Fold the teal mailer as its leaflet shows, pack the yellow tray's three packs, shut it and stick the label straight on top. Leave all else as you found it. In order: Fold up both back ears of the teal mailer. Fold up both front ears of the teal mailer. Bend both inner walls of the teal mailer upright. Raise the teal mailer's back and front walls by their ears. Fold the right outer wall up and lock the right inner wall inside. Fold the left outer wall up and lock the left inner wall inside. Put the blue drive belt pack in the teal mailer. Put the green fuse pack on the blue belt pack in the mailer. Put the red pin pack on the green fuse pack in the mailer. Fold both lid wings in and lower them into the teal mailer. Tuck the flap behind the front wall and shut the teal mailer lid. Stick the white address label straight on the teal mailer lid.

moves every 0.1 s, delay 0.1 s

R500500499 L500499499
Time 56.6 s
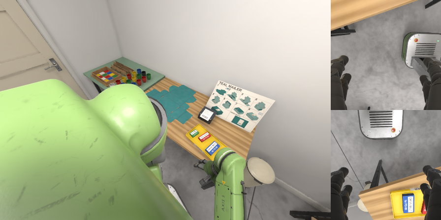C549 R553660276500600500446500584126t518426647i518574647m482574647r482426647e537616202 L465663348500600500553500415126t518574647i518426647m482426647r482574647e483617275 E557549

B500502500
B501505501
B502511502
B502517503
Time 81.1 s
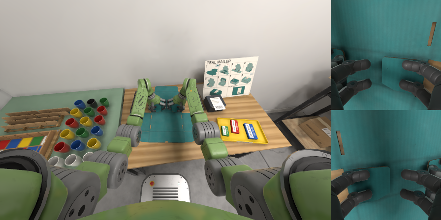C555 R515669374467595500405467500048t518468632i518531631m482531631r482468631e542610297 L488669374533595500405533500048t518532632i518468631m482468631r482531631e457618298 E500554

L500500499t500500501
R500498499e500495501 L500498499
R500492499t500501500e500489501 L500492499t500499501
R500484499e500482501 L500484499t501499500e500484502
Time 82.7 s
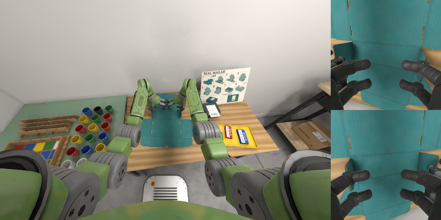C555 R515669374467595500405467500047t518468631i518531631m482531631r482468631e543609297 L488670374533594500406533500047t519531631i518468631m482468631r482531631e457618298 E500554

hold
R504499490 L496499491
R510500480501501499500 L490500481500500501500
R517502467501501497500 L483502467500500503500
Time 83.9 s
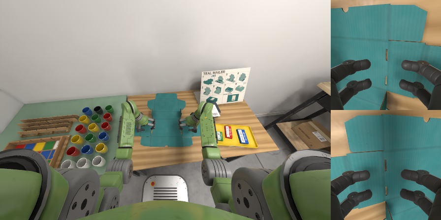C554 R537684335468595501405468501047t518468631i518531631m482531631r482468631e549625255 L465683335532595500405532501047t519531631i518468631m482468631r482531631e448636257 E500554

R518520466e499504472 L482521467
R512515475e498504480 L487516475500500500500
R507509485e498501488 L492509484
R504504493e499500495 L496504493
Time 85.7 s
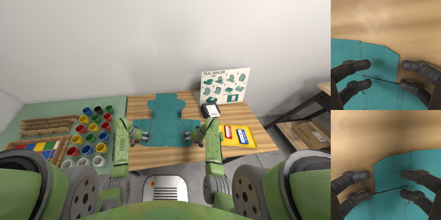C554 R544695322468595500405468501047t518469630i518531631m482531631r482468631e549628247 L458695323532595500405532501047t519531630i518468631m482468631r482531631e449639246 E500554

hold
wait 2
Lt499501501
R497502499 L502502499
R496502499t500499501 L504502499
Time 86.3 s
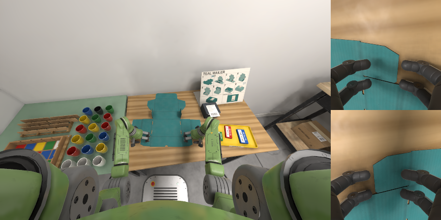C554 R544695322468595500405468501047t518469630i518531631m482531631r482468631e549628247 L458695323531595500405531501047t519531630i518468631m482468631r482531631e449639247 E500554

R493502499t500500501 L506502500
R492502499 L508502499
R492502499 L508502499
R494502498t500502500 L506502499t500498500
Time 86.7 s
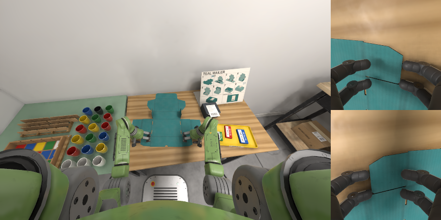C554 R542695322469595500405469501049t518467631i518531631m482531631r482468630e549628246 L460695323531595500405531501049t518533631i518468631m482468631r482532631e449639246 E500554

R495501498t500503500r500502500 L505501499
R496500498t500505500 L504500499
R496498498r500504500 L504498498t501495500r500497500
R496496498t500507499 L503495498t501494500r500496500
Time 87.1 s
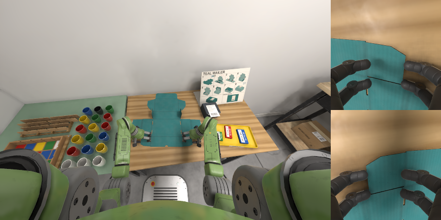C554 R541695322468595500405468501051t518465632i518531631m482531631r482465631e548628246 L461695323531595500405531501051t518535631i518468631m482468631r482534631e449639246 E500554

R495493498r500505499 L504493498t501493499r500495499
R495490498t500508498r500506499 L504491498t501492498r500494498
R494488498t500509498r500507499 L506488498t500491498r500493498
R492488498500501501500t500509498r500507498 L508487498t500491498r500493498
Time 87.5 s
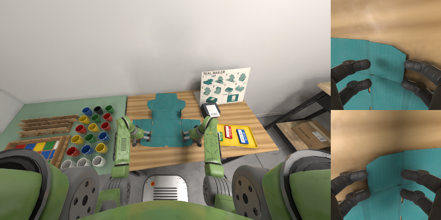C554 R541692322468595500405468500051t518465632i518531631m482531631r482465631e548627245 L461692322531595500405531501051t519536632i518468631m482468631r482535631e449638246 E500554

R490486499t500510498r500507498 L510486498t500490498r500493498
R488486498t500510499r500508498 L512486499t500490499r500492498
R485486498 L515486499499500498500t500490499
R483487498t500509500 L518486498t500491500
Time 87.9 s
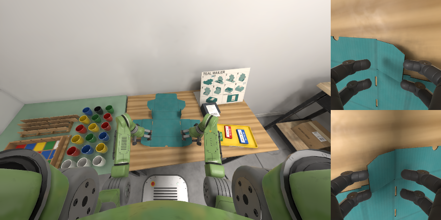C554 R539686322469595501405469501048t518467630i518531631m482531631r482468630e548626245 L463686323531595500405531501049t519533631i518468631m482468631r482532630e449637247 E500554

R481489499t500507501 L520489498r500495500
R481492499t500504502r500501501 L520491498t499495502r500498501
R481494499t500500503r500498501 L519494498t499498503r500501502
R481496499t500497503r500496501 L519496499t499501503r500504502
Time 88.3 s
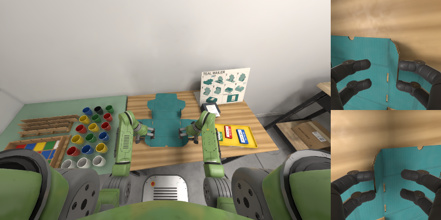C554 R532680322468595501405468501039t518476629i518531631m482531631r482474629e548624245 L470680323532595500405532501040t519525629i518468631m482468631r482525628e449636248 E500554

R481500499t500495503r500495501 L519501499t499503503r500505503
R481505499t500495503 L519506499t500505503r500506502
R480511499t500493503 L520511499t500507503
R480516499t500492504 L520515499t500509504
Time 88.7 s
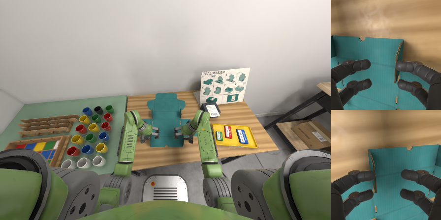C554 R525678322468595501405468501039t518477629i518531631m482531631r482470630e548625246 L477679323532595499405532501037t518522628i518468631m482468631r482529631e450637249 E500554

R482517500t500494502 L518515500t500506501
R485517499t500497500e499503500 L515517499
R488519498t500498500e500501500 L511519499
R491519498e500504500 L509519498t501501500e500503499
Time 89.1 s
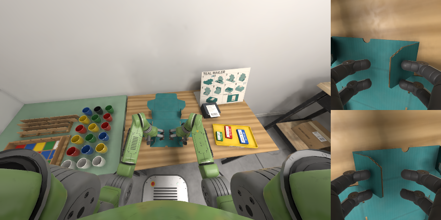C554 R517686322468595500405468501047t519468632i518531631m482531631r482469631e547627245 L485686322532595499405532501047t518532632i518468631m482468631r482531631e450638247 E500554

R494515499 L505515498e500501498
R497511500 L503511499e500501498
R499506500 L501506499
L500502499
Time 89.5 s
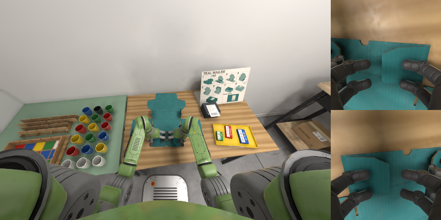C554 R514692322467595500405467501048t519468632i518531631m482531631r482469631e547628246 L488692322533595499405533501048t519532632i518468631m482468631r482531631e450639248 E500554

L500500499
hold
R500499498 L500499499t499500501
R502493498t499500500 L498493499
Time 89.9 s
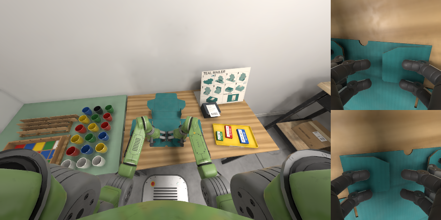C554 R514692322467594501406467501048t519468632i518531631m482531631r482469631e547628246 L488692322533595499405533501048t519532632i518468631m482468631r482531631e450639247 E500554

R504484498 L496484499
R509470498 L492470498
R514461499 L486461499
R521461502t501501500 L478461502t500500499
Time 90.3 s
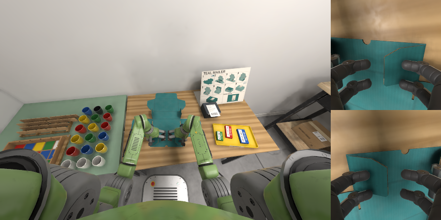C554 R517683321467594501406467501048t518468632i518531631m482531631r482469631e548625244 L485683321533594500406533501048t518532633i518468631m482468631r482531631e450637247 E500554

R528468507t501501499 L472468508
R535481516 L466481516t500499498
R540493523 L460493523
R543501527 L457501528
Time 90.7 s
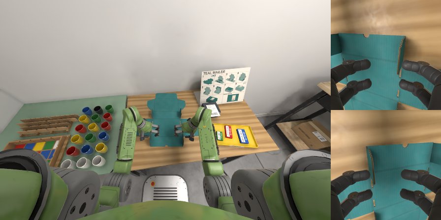C554 R528672325467594501406467501047t518469631i518531631m482531631r482469631e548622248 L474672325533594500406533501047t518532631i518468631m482468631r482531631e450634252 E500554

R544506528 L456506529
R543511527 L457510527
R543514524 L458515524
R542519522e515496529 L459520522
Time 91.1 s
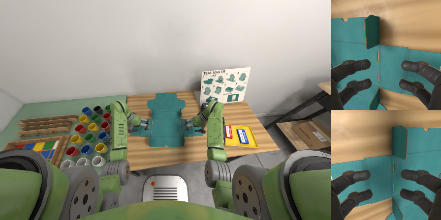C555 R546674336466594500406466501047t519469631i518531631m482531631r482469631e552621260 L456675337534594499406534501047t518531630i518468631m482468631r482531631e446632263 E500554

R540524520 L460524521
R533526517 L466525518
R525524513 L475524513
R515519507 L486519507
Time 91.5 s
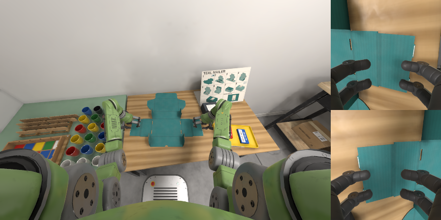C555 R562684345466594500406466501047t519469631i518531631m482531631r482469631e558619272 L440684346533594499406533501047t518531630i518468631m482468631r482531631e440631273 E500554

R506513502 L494513502
R501506499 L498506500
hold
hold
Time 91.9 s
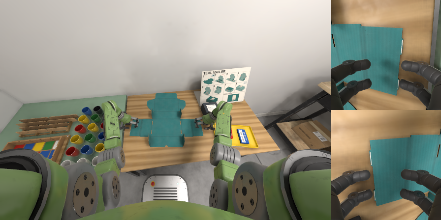C555 R566690347467594500406467501047t519469631i518531631m482531631r482469631e560620274 L436690348533594499406533501047t518531630i518468631m482468631r482531631e439631275 E500554

hold
hold
hold
hold
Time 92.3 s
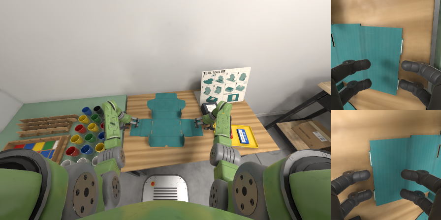C555 R566690347467594501406467501047t519469631i518531631m482531631r482469631e560621274 L436690348533594499406533501047t518531630i518468631m482468631r482531631e439631275 E500554

hold
hold
R500505500500499500500 L501505498
R499511501 L501510498
R497512500 L503511498
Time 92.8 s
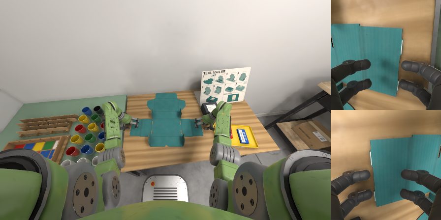C554 R566691347467594500406467500047t519469631i518531631m482531631r482469631e560621275 L436692348533595499405533501047t518531630i518468631m482468631r482531631e439631275 E500554

R495509499 L504508499
R493504499 L507504499
R491503498 L509503498
R492503498t500501500 L508502499
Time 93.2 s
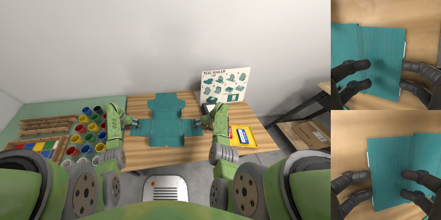C554 R565694348468595500405468500048t519468631i518531631m482531631r482469631e560622276 L438694349532595500405532501047t518532630i518468631m482468631r482531631e439632275 E500554

R493503499 L507502499t501499500
R493502499 L507501499
R494501498t500505500r500503500 Lt501496500r500497499
R495499498 L505499498t500494500
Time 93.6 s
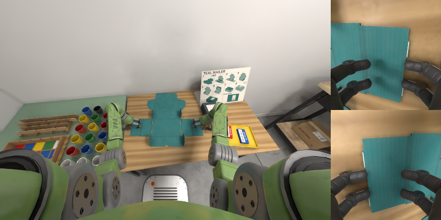C554 R563694348469595501405469501051t519464631i518531631m482531631r482465631e559622276 L439694349531595500405531501051t519536631i518468631m482468631r482535631e440632275 E500554

R495497498t500507499r500505499 L505496498t500493500r500494499
R495495498t500508498r500506499 L505494498t500492499
R495492498500500501500t500510498r500507498 L505492498t500491498r500492498
R494490498r500508498 L506490497t500490498
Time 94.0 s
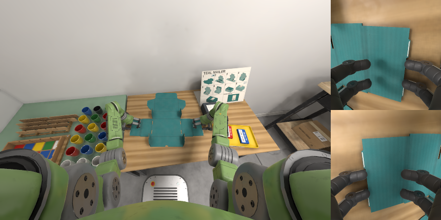C555 R563692347468595500405468500052t519464632i518531631m482531631r482464632e559622274 L439692348531595499405531501052t519536632i518468631m482468631r482536631e440632274 E500554

R492489498t499511497r500509498 L507489497t499489498r500491498
R491489498t499511497r500509498 L509488498t499489498r500491498
R490489498t500512497 L509489498t499489498r500490498
R494492498r500509498 L506492498t500489497
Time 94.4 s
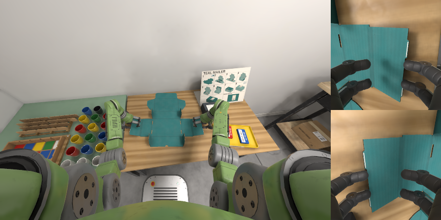C554 R563687348469595501405469500049t518466631i518531631m482531631r482467631e558620275 L440687348531595500405531501050t518534631i518468631m482468631r482534631e440631274 E500554

R500496498t500511498 L500496499t500489498
R506502498t500508499 L493501499r500499500
R511505498t500498501 L489504499r500504501
R510510498t500493502 L490510498t500497500r500506501
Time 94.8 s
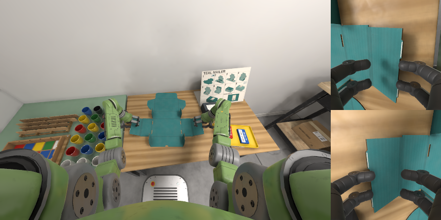C555 R564686347468595500405468500039t518477629i518531631m482531631r482472630e559620274 L438686348532595499405532501041t518525630i518468631m482468631r482526629e440630274 E500554

R508514498t500493502r500498501 L493514498t500504501r500505501
R504516499t500495501r500495501 L497515499t500507501
R501514499r500494501 L500514499t500507501
R499510499r500496501 L500511499
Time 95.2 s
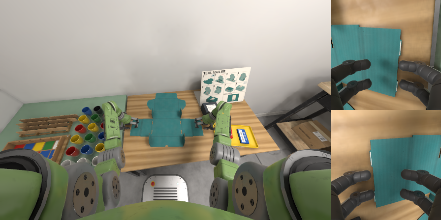C555 R567692347467595500405467500047t518469631i518531631m482531631r482471630e560621276 L436692348533594499406533501045t518529631i518468631m482468631r482531630e439632275 E500554

R499506499 L500506499
L500502499
R499502499
R499502499 Lt501502500
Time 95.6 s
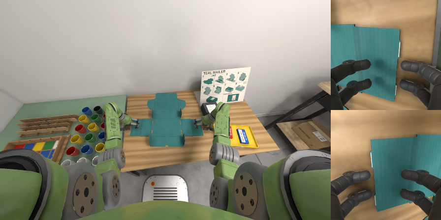C554 R567694348468595500405468500046t518469630i518531631m482531631r482469631e560622276 L436694348532595499405532501046t518530631i518468631m482468631r482531630e439632275 E500554

hold
hold
L501502498
R498502499 L503502498
R496503499t501499500 L505503498
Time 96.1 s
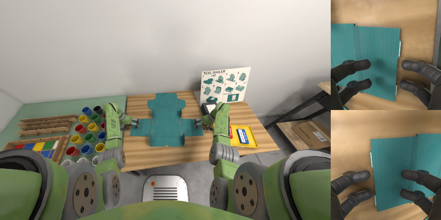C554 R567694348469595500405469501047t518469630i518531631m482531631r482469631e560622276 L436694348532595499405532501047t519532630i518468631m482468631r482531630e439632275 E500554

R494503499 L507503498
R493503498 L509503498
R492503498 L509502499t499499500
R492502498t500502501 L508502498
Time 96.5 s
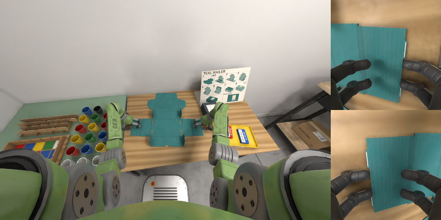C554 R565694348469595500405469500049t519467630i518531631m482531631r482468631e560622276 L439694349531595499405531501049t519534630i518468631m482468631r482532631e440632275 E500554

R492502498 L507502498t499498500
Lt500496500r500497500
Rt500506500r500504499 L505502499500500498500t500494500r500495500
Rt499507500r500505499 Lt500493500r500494500
Rt499508499r500506499 Lt500492500
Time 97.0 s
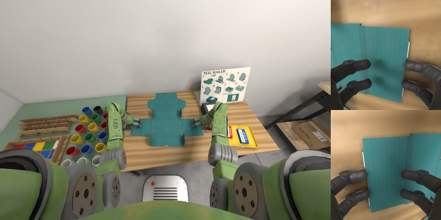C554 R564694348469595500405469500051t519464631i518531631m482531631r482465631e559622276 L439694349531595500405531500051t518536631i518468631m482468631r482535631e440632275 E500554

Rt499508499r500506499 Lt500492500r500493499
Rt499509499r500507499 Lt500491499r500493499
Rr500507499 L506502498t500490499r500492499
R494502499t500510499r500508499 Lr500492499
R494501498t500510499 L506501498t500490500r500491499
R494499498t500511499r500508498 L507499498t500489500r500491498
R493498498r500509498 L507497498r500491498
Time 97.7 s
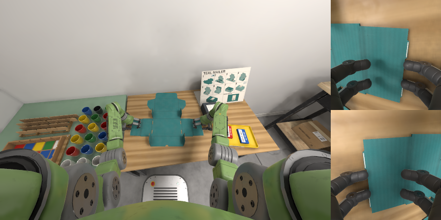C554 R564693348469595500405469500050t518465632i518531631m482531631r482466631e559622275 L439694349531595500405531501050t518535632i518468631m482468631r482534632e440632274 E500554

R493496498t501512499 L507496498t500488499r500490497
R493495497r500510497 L507495497t500493499i500503499m500503499r500494499
R492495497t501513498 L507495497t500493497i500506498m500506498r500492498
R492496497t500513498r500510497 L507495497t500491496i500510497m500510497r500488497
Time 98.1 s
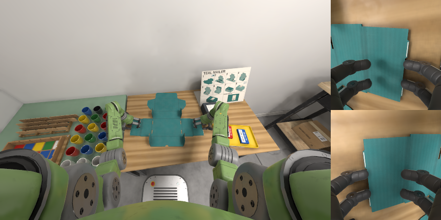C555 R564692348469595500405469500050t519465634i518531631m482531631r482468631e559622275 L439692348531595500405531501050t518535634i518469630m482469630r482535632e440632274 E500554

R492495498t500515496r500501500 L507495498i500507498m500507498r500488497
R492494499r500495502 L508495498t500492498i500503500m500503500r500490498
R493495499t500516495r500494502 L508496498t500494498i500498501m500498501r500493499
R493497498t499517496r500495501 L508498498t500495499i500496502m500496502r500494500
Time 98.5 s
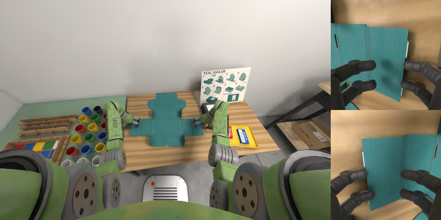C554 R564689348469595500405469500052t519464634i518531631m482531631r482472630e559621275 L440689349531595500405531501042t518535632i518477628m482477628r482534631e440632274 E500554

Rt499517496 L507500498t500495499i500495501m500495501r500495500
Rt499516495 Lt500495499i500496501m500496501r500496500
Rt500516495 Lt500495499
Rt500516495 Li500498501m500498501
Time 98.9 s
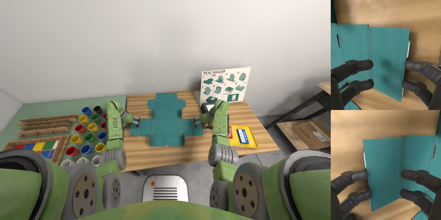C554 R563688348469595500405469500050t518465634i518531631m482531631r482469631e558621275 L440689349531595500405531501049t518537633i518472630m482472630r482536632e440632274 E500554

Lr500495500
Lt500494499i500498501m500498501
R492500498 L506499498i500499500m500499500
R491498498t501515496 L507497498t500493498r500493499
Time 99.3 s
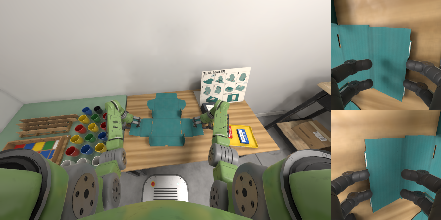C554 R563688348469595500405469500049t518467633i518531631m482531631r482469631e559621275 L440689349531595500405531501052t518539633i518470631m482470631r482538632e440632274 E500554

R490495498 L508495498t500491498i500502499m500502499r500491499
R490494498 L509494497t500490498i500503499m500503499r500489498
R489495497 L509494497t500489498i500504499m500504499r500488498
R490497497 L509496497
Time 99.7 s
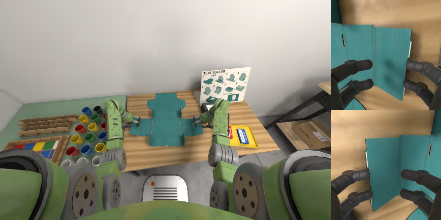C554 R562685348470595501405470499047t519468632i518531631m482531631r482469630e558620275 L441686349531595501405531501051t518538633i518472630m482472630r482537632e441631274 E500554

R493500497t500512498 L506498497t500491498i500501499m500501499r500490498
R498503497 L502501497t500493499i500499500m500499500r500493499
R506505497e504497502 L494504498i500498501m500498501r500495500
R512508497t499505501 L488507498t500497500i500497501m500497501r500497501
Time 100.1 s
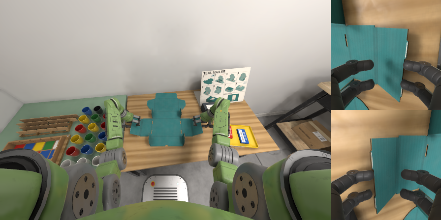C554 R563684348469595500405469499040t519476629i518531631m482531631r482469631e558620275 L441684349531595500405531501045t518534632i518473629m482473629r482533631e441631274 E500554

R512511498t499501501 L488511498r500499501
R508515498t499495501 L491515498t500499499i500498500m500498500r500499499
R504516499t500491501 L495516498t500500499i500497501m500497501r500501499
R501516499t500491501 L498515499
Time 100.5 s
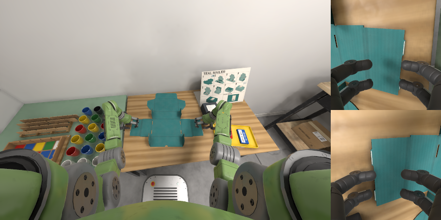C555 R567691347467595500405467500041t518475630i518531631m482531631r482469631e561621276 L436691348533594499406533501045t518531631i518470630m482470630r482530631e439632274 E500554

R500511499 L501511499
R500507499 L501507499i500499500m500499500
hold
hold
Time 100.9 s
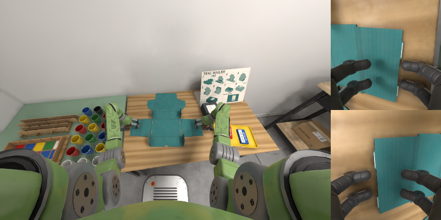C554 R567695348468595500405468500046t518470631i518531631m482531631r482469631e561622276 L436695348532595500405532501046t518531630i518469631m482469631r482532631e439632275 E500554

R499502499t501498500
hold
Lt501501501
R499502498t500498500 L501502499
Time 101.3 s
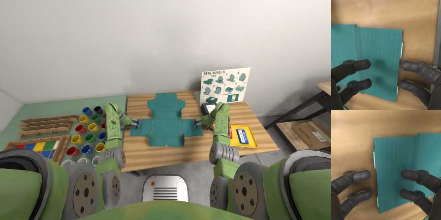C554 R567695348468595500405468500046t519469630i518531631m482531631r482469631e561622276 L436695348532595500405532500046t518531630i518468631m482468631r482532631e439632275 E500554

R498501498 Lt501502501
R496501498 L503503499
R494501498t500498501 L505503499
R492501498 L507503498
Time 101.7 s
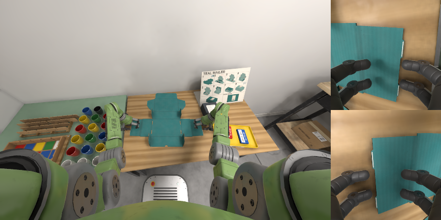C554 R566695348468595500405468500048t519467630i518531631m482531631r482469631e560622276 L437695349531595500405531501048t519533631i518468631m482468631r482532631e439632275 E500554

R492501499t500500501 L508503498
R493501499t500501500 L508502498
R494501499t500502500 L507502498t499498500
Rt500503500 Lr500498500
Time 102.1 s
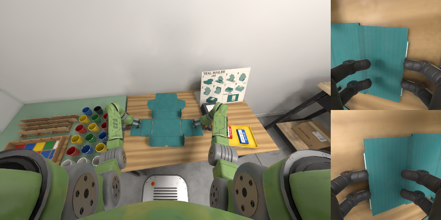C554 R564695348469595500405469500050t519466631i518531631m482531631r482466631e559622276 L439695349531595500405531501050t519535631i518468631m482468631r482534631e440632275 E500554

Rr500504500 L505502498t499496500r500497500
R497500498t499505500 L504500498500500497500t499495500r500496500
Rr500505499 L504498498500500496500t499494500r500495500
R496499499t500506499r500506499 L504496498500500494500t500493499
R496497499t500506499r500506499 L504493499500500492500t500492499r500494499
